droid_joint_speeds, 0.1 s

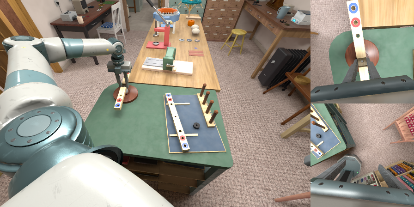R joints 103 51 -85 127 -75 97 -103, 467 -233 296, 0 0 -100, 0 -100 0, 128. L joints 83 84 -97 92 -91 76 -133, 479 647 81, 0 0 -100, 63 -78 0, 34. Torso joints 782. Base. Head 41 48. Camera 114 54 646, 50 44 -74, 66 -75 0

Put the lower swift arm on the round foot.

[0.00, 0.00, 0.00, 0.00, 0.00, 0.00, 0.00, 0.00, -0.08, -0.02, -0.02, -0.04, 0.00, -0.10, -0.02, 1.00, 0.000, 0.000, 0.000, 0.00, 0.00, 0.00]
